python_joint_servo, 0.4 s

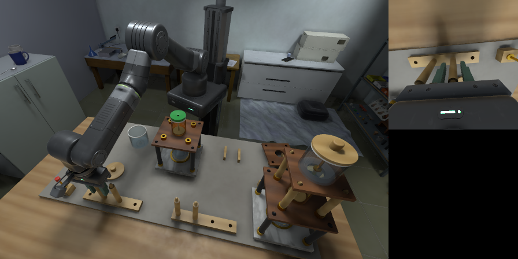R joints -12 70 43 0 67 -11, 759 84 80, 0 0 -100, 39 -92 0, 35. Torso joints 473. Base. Camera 837 521 655, -62 -41 -67, -57 82 2
arm.servo_j([-0.212, 1.217, 0.747, 0.001, 1.177, -0.184])
arm.gripper.move(0.035)
torso.move(0.473)
base.move(0.000, 0.000, 0.000)

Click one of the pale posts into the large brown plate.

arm.servo_j([-0.212, 1.227, 0.750, 0.001, 1.163, -0.184])
